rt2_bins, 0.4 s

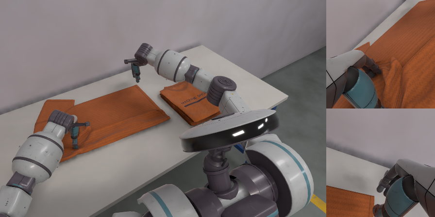R 1064 -139 889, 0 1 -100, 98 -21 0, 32, tips 21 32 153, 30 84 155, 6 84 155. L 809 308 823, 2 0 -100, -98 21 -2, 103, tips 21 2 154, 30 -121 155, 6 -121 155. Base. Camera -147 378 1792, 65 -38 -66, -48 -88 4

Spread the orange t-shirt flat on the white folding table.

0 128 128 128 128 128 128 187 128 128 128 128 128 128 128 128 128 117 130 128 128 128 128 34 128 128 128 128 128 128 128 128 128 128 128 128
